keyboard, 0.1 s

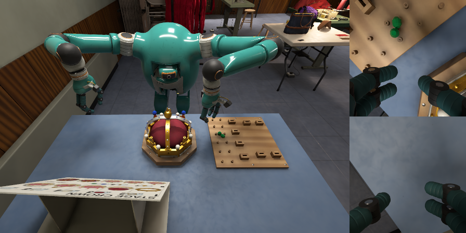R -366 449 539, 0 100 1, -45 1 -89, 40, tips 0 -29 145, 12 28 146, -12 28 146. L 145 489 499, 9 99 7, -67 11 -74, 24, tips 0 21 145, 12 -20 146, -12 -20 146. Base. Camera 1421, -1 70 72, 100 2 0

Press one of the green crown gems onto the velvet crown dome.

L> d12 f10 s2 q5 l1
